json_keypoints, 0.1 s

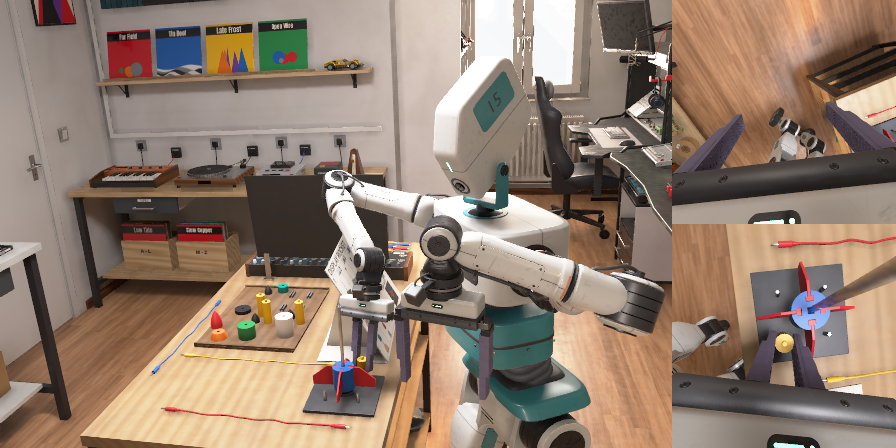R 364 -71 64, 19 20 -96, 72 -69 0, 24. L 365 393 283, 0 0 -100, 70 -71 0, 128. Base. Camera 780 1282 890, -25 -92 -31, -96 29 -7
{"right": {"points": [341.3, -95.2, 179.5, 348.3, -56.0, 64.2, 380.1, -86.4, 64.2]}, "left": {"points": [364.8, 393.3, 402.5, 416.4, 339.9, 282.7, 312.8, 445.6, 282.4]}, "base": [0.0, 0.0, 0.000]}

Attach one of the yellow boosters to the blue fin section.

{"right": {"points": [341.9, -95.9, 177.5, 343.4, -51.6, 62.2, 386.1, -92.4, 62.2]}, "left": {"points": [365.2, 393.3, 402.6, 416.8, 339.9, 282.8, 313.1, 445.6, 282.5]}}
